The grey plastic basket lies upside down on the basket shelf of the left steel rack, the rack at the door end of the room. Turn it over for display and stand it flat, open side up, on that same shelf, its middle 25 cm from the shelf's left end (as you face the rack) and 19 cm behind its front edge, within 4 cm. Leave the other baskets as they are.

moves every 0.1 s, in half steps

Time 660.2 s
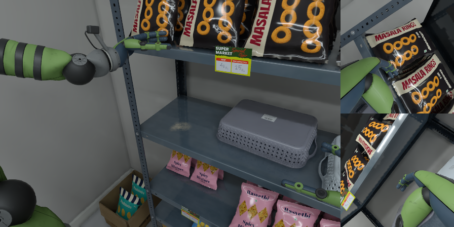C532 R570598352450495587584472547118t515472641i523610644m506610644e541530262 L492539423599497510510497401118t515527641i523390644m506390644e352520364

R498498499t500501500 L496498499
R496502501501500502500t500506502i500494500m500494500 L494500492
R493508502503500505500t500511502i500488500m500488500 L489500480501502502500
R488522507507498510500t500511504i500488500m500488500 L485504460505504506500
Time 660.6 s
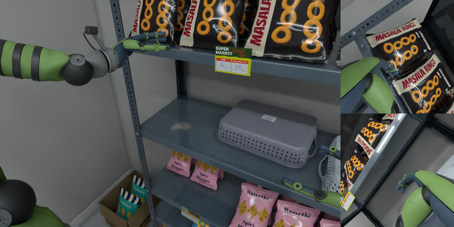C532 R570599352450493586584473546106t515481643i523601644m506602644e542531263 L491539422599498510510497400118t515527641i523390644m506390644e351521363

R480534513511496518500t500512501i500488500m500488500 L482506441507504510500
R474548519516496525500t500509499i500488500m500488500 L488516426510508517500
R467558521516496530500t500505498i500488500m500488500 L499526418512510522500
R464564525519494535500t500505500i500488500m500488500 L515538419514514529500
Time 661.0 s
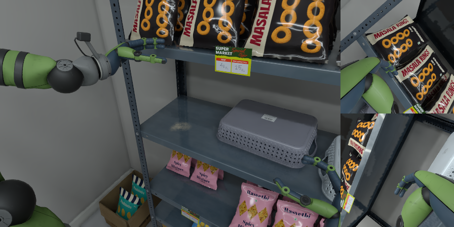C532 R565607356450477584587482546081t515491644i523586644m506587644e553540266 L490544408600508505505505400118t515527641i523390644m506390644e346522360

R461566526519494535500t500506501i500488500m500488500 L531548428518516532500
R459564526518496537500t500508499i500488500m500488500 L543556438518518537500
R457562525518496537500t500508499i500488500m500488500 L546562443518520537500
R455558524518496537500t500506501i500490500m500489500 L544564448518520537500
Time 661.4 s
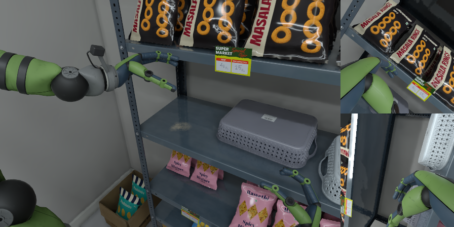C532 R559616360455458579588495547061t515497644i523572644m506573644e568557271 L496554397596527498493515401118t515527641i523390644m506390644e350521360

R453556524518496537500t500510501i500495500m500495500 L543564454518520537500
R452554523518498537500t500512502i500497500m500497500 L545566461518518537500
R452552523518498537500t500512501e549628533 L543566467520518537500
R450552523517498536500t500501500i500498500e542638519 L543568473521518535500
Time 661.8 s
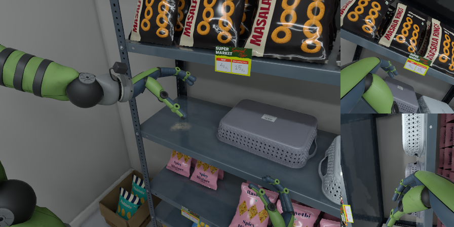C532 R551627364467438571586511549040t515511646i523566644m506566644e579580278 L505569389585552491475524406118t515527641i523390644m506390644e360518364

R450548523517498536500t500509501i499492498m500496499e534650506 L545568482521520535500
R448546522517498536500t500503500i500500499m500499500e525656501 L548568493521518535500
R448544522517498536500t500505500i500502500e513662500 L551568504521518535500
R446544522517498536500t500506501i500499500m500499500e499666502 L554570516521516535500
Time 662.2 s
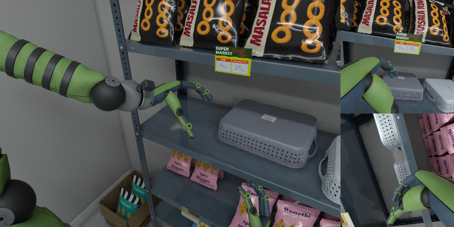C532 R542635368483424563581525552035t515515647i523565643m506565644e584608279 L514583388570571490459529414118t515527641i523390644m506390644e373515370

R443542523516500538500t500501500i500501501m500501500e489668501 L557570525523516536500
R443542523514500537500e474668505 L563570535523516534500
R443540523514500537500e462666501 L568570545525516534500
R441540522514500537500e450660506 L574568555526516533500
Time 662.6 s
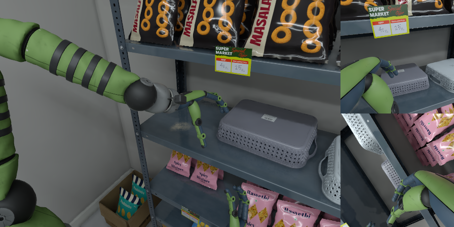C532 R534642372503417555574539555035t515516647i523565644m506566644e581639279 L525597395551586496444530423118t515527641i523390644m506390644e392516378

R439538522514500537500i500501500e441648516 L580566561528516531500
R439536524514500537500e436628533 L584564562529518529500
R439536524514500537500 L588562563529520527500
R441532522513500535500 L586556556528520525500
